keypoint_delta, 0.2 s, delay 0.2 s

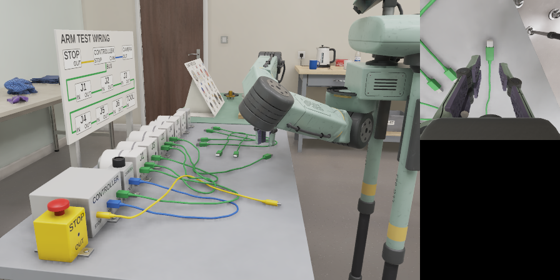R 184 328 1135, 0 100 0, 73 0 -68, 30. Base. Camera 398, 0 28 96, 100 0 0

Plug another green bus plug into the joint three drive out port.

R500532500 B500500500
